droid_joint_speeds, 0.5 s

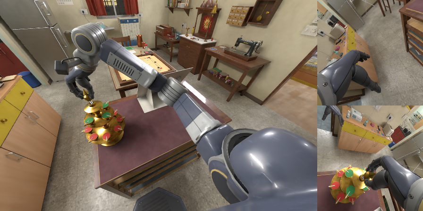R joints 0 90 -50 65 68 -88 4, 545 96 1162, 0 0 -100, 58 82 0, 24, tips 15 27 125, 24 65 125, 6 67 125, -10 43 56, -22 42 51. L joints 88 59 -52 84 63 -83 -18, 430 557 983, 0 0 -100, -100 -9 0, 96, tips 15 12 123, 21 -106 124, 4 -106 125, -13 -107 122, -28 -104 102. Torso joints 583. Base. Head -25 45. Camera 108 -32 1447, 64 -30 -71, -42 -91 0

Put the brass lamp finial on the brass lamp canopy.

[0.02, -0.07, -0.02, 0.05, -0.03, 0.04, 0.01, 0.90, 0.000, 0.000, 0.000, 0.000, 0.000, 0.000, 0.000, 0.000, 0.000, 0.000, 0.000, 0.000, 0.000, 0.000, 0.000, 0.00, 0.00, 0.00, 0.00, 0.00, 0.00, 0.00, 0.00, 0.000, 0.000, 0.000, 0.000, 0.000, 0.000, 0.000, 0.000, 0.000, 0.000, 0.000, 0.000, 0.000, 0.000, 0.000, 0.000, 0.000, 0.000, 0.000, 0.00, 0.00]
